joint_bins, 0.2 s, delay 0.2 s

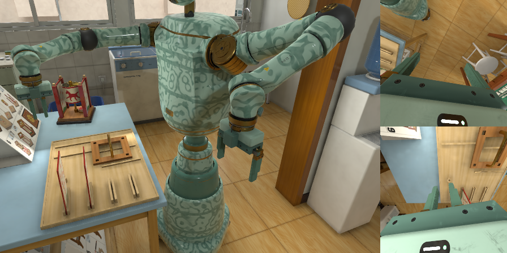R joints 94 21 -94 56 -117 100 97, 610 -175 275, 3 6 -100, -100 5 -3, 26. L joints 38 121 -56 130 120 -70 34, 239 485 290, 1 -1 -100, -1 100 -1, 110. Torso joints 389. Base. Camera 680 865 717, -52 -70 -48, -81 59 2

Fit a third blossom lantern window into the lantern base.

121 111 136 123 126 116 155 60 128 128 128 128 128 128 128 255 128 128 128 128
